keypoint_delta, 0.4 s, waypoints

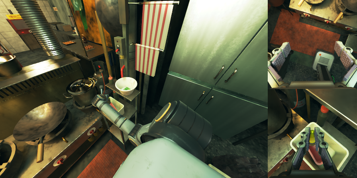R -246 594 545, -8 64 76, 100 0 10, 10. L -505 278 -134, -41 90 13, 32 2 95, 106. Camera 823, 0 68 73, 100 0 0

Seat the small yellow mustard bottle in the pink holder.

R499577502510500500490500498 L500500500500500500500500500
